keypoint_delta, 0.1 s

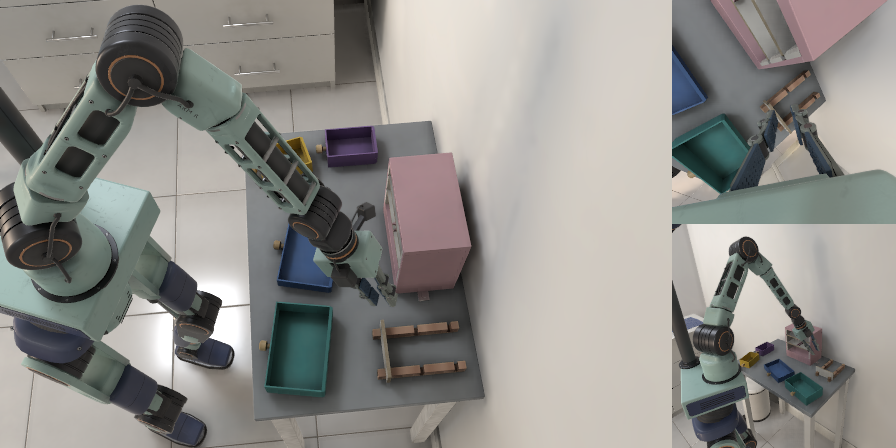R 71 1127 408, 40 90 -16, 88 -43 -19, 26. Base. Camera 2073, -1 90 44, 100 1 0

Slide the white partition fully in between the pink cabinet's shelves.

R519499466473506528478518528 B500500500
